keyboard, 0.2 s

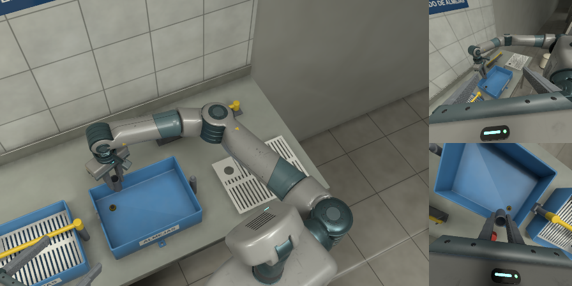R -296 1297 693, 0 100 0, -69 0 -73, 30. L -292 946 323, 41 44 80, 90 -4 -44, 128. Base. Camera 1454, 2 84 55, 100 -2 0

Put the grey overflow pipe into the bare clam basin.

R> a13 f26 s11 q7 x30
